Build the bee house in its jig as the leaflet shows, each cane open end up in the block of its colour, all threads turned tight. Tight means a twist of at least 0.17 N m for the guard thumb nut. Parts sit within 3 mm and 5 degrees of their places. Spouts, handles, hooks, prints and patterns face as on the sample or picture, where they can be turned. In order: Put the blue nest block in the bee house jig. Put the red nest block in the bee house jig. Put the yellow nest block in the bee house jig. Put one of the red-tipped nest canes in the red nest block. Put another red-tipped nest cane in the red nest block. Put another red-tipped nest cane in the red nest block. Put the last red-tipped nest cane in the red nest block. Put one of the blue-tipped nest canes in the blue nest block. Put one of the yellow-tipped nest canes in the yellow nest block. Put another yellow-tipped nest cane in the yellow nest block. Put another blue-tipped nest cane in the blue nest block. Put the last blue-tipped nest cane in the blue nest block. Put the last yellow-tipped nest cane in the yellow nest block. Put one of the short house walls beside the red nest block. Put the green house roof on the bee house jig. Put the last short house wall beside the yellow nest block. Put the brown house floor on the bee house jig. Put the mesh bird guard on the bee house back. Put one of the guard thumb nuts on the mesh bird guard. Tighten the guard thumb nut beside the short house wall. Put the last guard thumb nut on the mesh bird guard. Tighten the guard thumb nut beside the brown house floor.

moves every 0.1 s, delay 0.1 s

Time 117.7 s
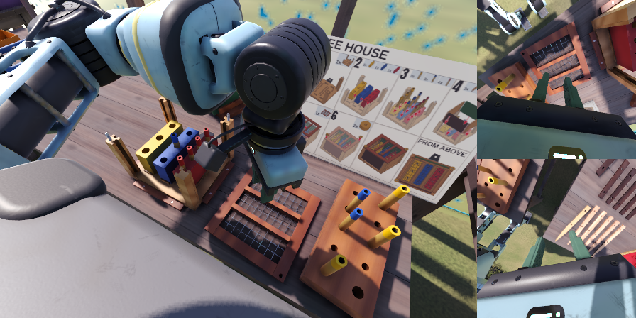C552 R618547254500600501596500526048e628519182 L510581291500600499473501596029e442536330 E529552

L530501474500519500500
L530501474500519499500
L529501475500518499500
L525501478500518500500
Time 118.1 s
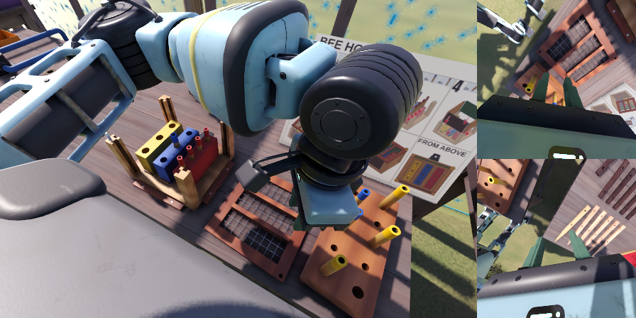C552 R618547254500600501596500526048e628519182 L524581280500600499502501600029e460535327 E529552

L521501481500519500500
L519502483500518500500
L519502484500515499500
L518505484500509499500
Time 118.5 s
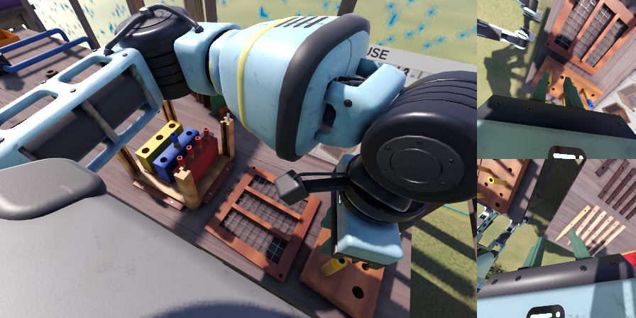C552 R618547254500600501596500526048e628519182 L533582272500600499529501596029e473535322 E529552

L517509485
L511511490
L504511497
L500508500
